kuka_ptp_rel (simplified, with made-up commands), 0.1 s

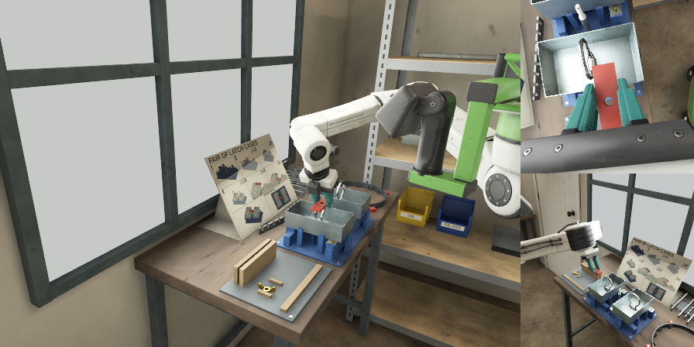R joints 34 108 -103 101 -94 97 138, 797 15 184, 13 -48 -87, -96 -28 0, 30. Torso joints 374. Base. Camera 185 841 630, 69 -64 -34, -67 -74 2

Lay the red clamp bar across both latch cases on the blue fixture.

PTP_REL {A1 2.03, A2 0.07, A3 -0.23, A4 -1.47, A5 -0.79, A6 -1.12, A7 -3.28}
GRIP(0.0)
